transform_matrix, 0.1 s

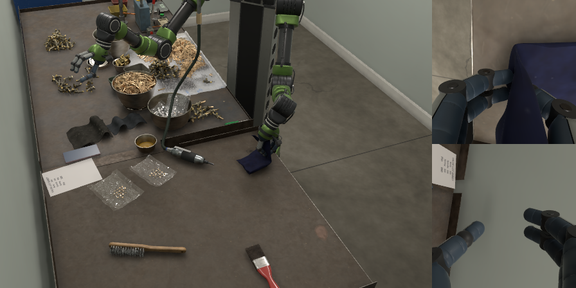R 827 -407 355, 89 -22 -39, 38 -9 92, 45, tips 0 -32 145, 12 31 146, -12 31 146. L 615 344 55, -11 7 -99, 72 -68 -13, 0, tips 0 18 147, 12 1 139, -12 1 140. Camera 2031 684 1286, -71 -29 -64, -40 92 2
right matrix: 0.242 0.381 0.892 0.827 0.970 -0.092 -0.224 -0.407 -0.003 0.920 -0.392 0.355; gripper: 0.045; thumb: 0.000 -0.032 0.145; index: 0.012 0.031 0.146; middle: -0.012 0.031 0.146
left matrix: 0.685 0.719 -0.115 0.615 0.728 -0.683 0.067 0.344 -0.030 -0.129 -0.991 0.055; gripper: 0.000; thumb: 0.000 0.018 0.147; index: 0.012 0.001 0.139; middle: -0.012 0.001 0.140

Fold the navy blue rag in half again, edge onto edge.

right matrix: 0.242 0.382 0.892 0.827 0.970 -0.092 -0.224 -0.407 -0.003 0.920 -0.393 0.354; gripper: 0.046; index: 0.012 0.031 0.147; middle: -0.012 0.031 0.147
left matrix: 0.644 0.725 -0.245 0.623 0.758 -0.649 0.073 0.342 -0.106 -0.233 -0.967 0.057; thumb: 0.000 0.011 0.145; index: 0.012 0.003 0.139; middle: -0.012 0.002 0.139
